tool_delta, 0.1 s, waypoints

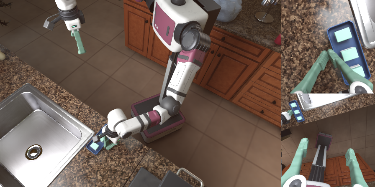R -232 521 593, 0 100 0, -44 0 90, 100. L -119 887 285, -26 94 -24, -77 -5 64, 0. Camera 903, 4 83 55, 100 -4 0

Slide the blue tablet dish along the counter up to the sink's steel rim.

R500500500 L501494493500500498501
